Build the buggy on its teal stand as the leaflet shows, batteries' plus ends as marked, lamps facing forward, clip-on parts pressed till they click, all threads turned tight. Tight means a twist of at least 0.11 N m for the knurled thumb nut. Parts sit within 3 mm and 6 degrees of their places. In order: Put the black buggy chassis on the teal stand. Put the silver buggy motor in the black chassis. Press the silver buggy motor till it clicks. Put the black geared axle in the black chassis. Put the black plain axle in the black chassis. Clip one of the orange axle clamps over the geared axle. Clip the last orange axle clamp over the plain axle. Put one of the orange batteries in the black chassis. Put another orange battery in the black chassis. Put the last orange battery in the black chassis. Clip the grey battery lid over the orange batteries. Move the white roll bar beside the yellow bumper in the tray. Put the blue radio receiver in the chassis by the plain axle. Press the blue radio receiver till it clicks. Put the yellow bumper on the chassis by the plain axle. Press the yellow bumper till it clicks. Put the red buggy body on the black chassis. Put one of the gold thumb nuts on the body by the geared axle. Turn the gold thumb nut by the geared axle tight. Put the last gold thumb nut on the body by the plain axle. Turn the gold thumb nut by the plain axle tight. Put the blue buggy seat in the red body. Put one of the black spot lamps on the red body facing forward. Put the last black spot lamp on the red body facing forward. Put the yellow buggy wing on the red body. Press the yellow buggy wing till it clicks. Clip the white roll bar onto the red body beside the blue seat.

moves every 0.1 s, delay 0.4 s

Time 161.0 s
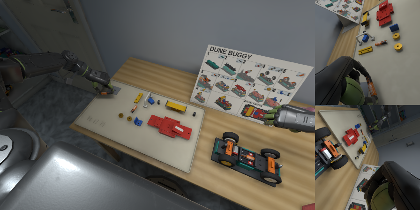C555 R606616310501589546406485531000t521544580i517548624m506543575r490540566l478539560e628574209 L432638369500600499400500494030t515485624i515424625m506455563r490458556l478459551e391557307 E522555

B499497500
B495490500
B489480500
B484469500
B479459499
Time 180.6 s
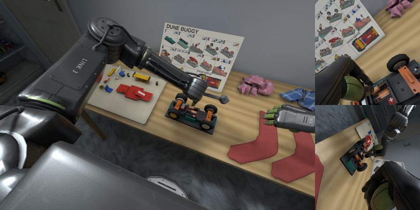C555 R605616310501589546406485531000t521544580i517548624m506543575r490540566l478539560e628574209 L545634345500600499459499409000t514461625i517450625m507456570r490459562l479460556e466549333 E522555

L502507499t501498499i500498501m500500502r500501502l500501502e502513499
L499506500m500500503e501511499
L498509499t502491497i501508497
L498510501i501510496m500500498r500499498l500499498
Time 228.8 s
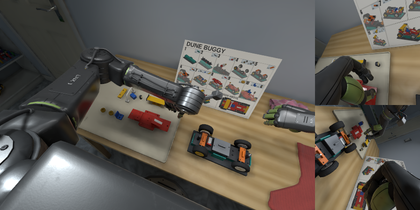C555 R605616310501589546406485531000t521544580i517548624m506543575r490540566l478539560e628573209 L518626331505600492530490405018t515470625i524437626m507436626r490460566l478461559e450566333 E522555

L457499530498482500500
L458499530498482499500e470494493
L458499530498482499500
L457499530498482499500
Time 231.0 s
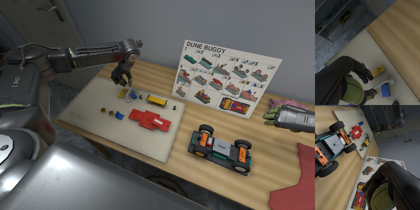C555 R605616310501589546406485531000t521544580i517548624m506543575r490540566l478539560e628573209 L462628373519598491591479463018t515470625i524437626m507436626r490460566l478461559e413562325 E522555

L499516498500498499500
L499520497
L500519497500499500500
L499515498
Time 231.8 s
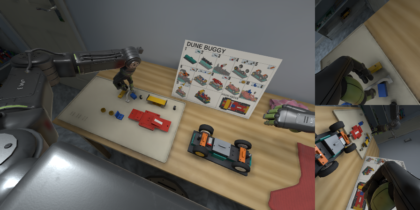C555 R605616310501589546406485531000t521544580i517548624m506543575r490540566l478539560e628573209 L462638372520598491591478466018t515470625i524437626m507436626r490460566l478461559e414566324 E522555

hold
hold
Lt500493500i500506500m500506500
hold
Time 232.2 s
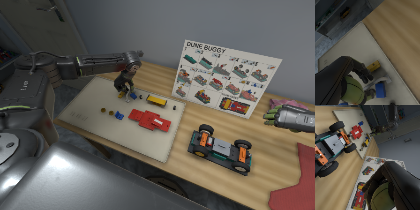C555 R605615310501589546406485531000t521544580i517548624m506543575r490540566l478539560e628573209 L462641372520598491591478466018t515470625i524437626m507436626r490460566l478461559e415567324 E522555

Lt500493500i500507500m500506500
Lt500494499i500507499m500506499
Lt500494499i500507499m500506499
Lt500498499i500502499m500501499
Lt501493498i499502499m499502499r500500499
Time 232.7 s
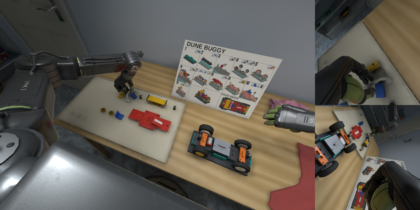C555 R605616310501589546406485531000t521544580i517548624m506543575r490540566l478539560e628573209 L462641372520598491591478466008t515464625i524442626m507441626r490460566l478461559e415567324 E522555

Lt501488496i498504498m499503498r500500497l501500497
Lt501489496
L499496499t501490497m500504498r500500497
L499492499t501491497m500505498r500500497l501499497
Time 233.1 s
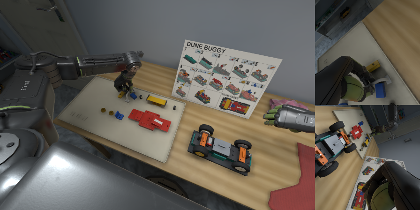C555 R605616310501589546406485531000t521544580i517548624m506543575r490540566l478539560e628573209 L462641372520598491591478466003t515463625i524445626m507444625r490460566l478461559e415567324 E522555

L500488499
L500484499r500500497
L500479499i499505498r500500497l500500498
L500477500
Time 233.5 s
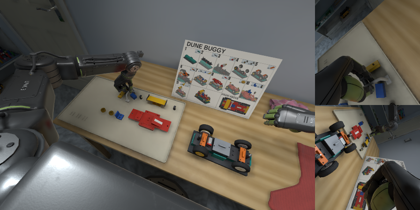C555 R605616310501589546406485531000t521544580i517548624m506543575r490540566l478539560e628573209 L462640372520598491591478466002t515461624i524445626m506444625r490460563l479461557e415567324 E522555

L500484499r500499497l500500498
L499494499
L499499499500499500500
Lr499499499l500499499
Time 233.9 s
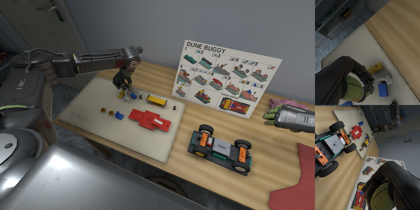C555 R605616310501589546406485531000t521544580i517548624m506543575r490540566l478539560e628573209 L462632372520598492591478465001t515461624i524446625m507444625r490460559l479460553e413564324 E522555

hold
L497499500
L486499502r500498499l500499499e493495497
L473500505501500502500
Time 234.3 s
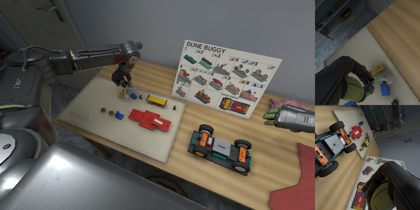C555 R605616310501589546406485531000t521544580i517548624m506543575r490540566l478539560e628573209 L462630372520598492592478466001t515461624i524446625m507444625r490459557l479460552e413564324 E522555

L461504508501500503500
L455508509501500503500
L458509508500500503500
L465510507500500503500
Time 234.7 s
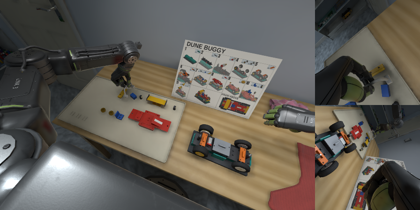C555 R605616310501589546406485531000t521544580i517548624m506543575r490540566l478539560e628573209 L458631373519598492592479466001t515461624i524446625m507444625r490458556l478458551e410562323 E522555

L477512504
L487512502501500501500
L494511500
L498510499
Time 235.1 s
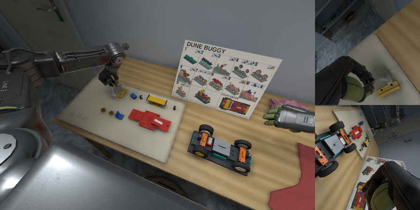C555 R606616310501589546406485531000t521544580i517548624m506543575r490540566l478539560e628573209 L439635378515599492593484466001t515461624i524446625m507444625r490457556l478458551e404563318 E522555

L500507499
L501504499
L501501499
L500500499
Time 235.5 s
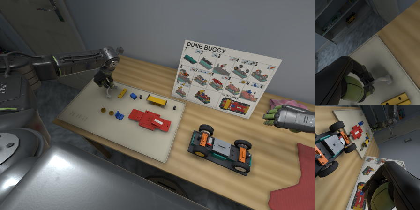C555 R605616310501589546406485531000t521544580i517548624m506543575r490540566l478539560e628573209 L435640378514599493593485466001t515461624i524446625m507444625r490457556l478458551e404564318 E522555

hold
hold
Lt501496499i500502499m500502499
Lt500501500i500500501m500500501
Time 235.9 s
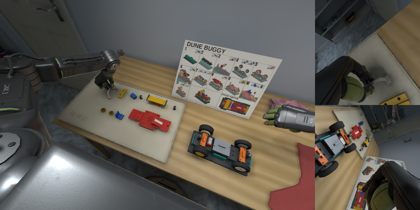C555 R605616310501589546406485531000t521544580i517548624m506543575r490540566l478539560e628573209 L436642378514599493593485466001t515461624i524446625m507444625r490457556l478458551e404565318 E522555

Lt500502500i500498500m500498500
Lt500504500i500496500m500496500
Lt500507500i500492499m500492499r500501502l500501501
Lm500494500r500503503l501503503
Lr500502506l500501504
Lr500501504l500501503
Lr500500503l501501506
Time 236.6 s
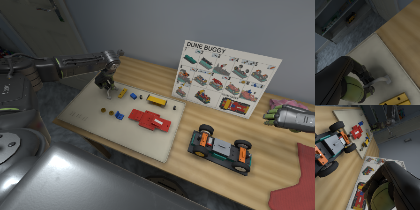C555 R606616310501589546406485531000t521544580i517548624m506543575r490540566l478539560e628573209 L436642378514599493593485466007t515464624i524443625m507442625r490457556l478458551e404565318 E522555

Lr500500502
L500498499r500500502
Lr500500502
L500495499r500500502
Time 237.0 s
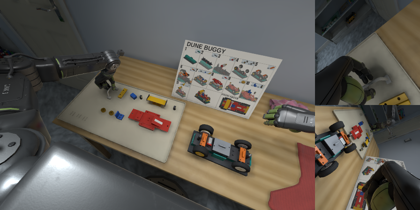C555 R605616310501589546406485531000t521544580i517548624m506543575r490540566l478539560e628573209 L436642378514599493593485466018t515470624i524437625m507437625r490459561l478460555e404565318 E522555

L499491499r500500502
L499486500r500500502e499493501
L500482499e498490501
L500479499
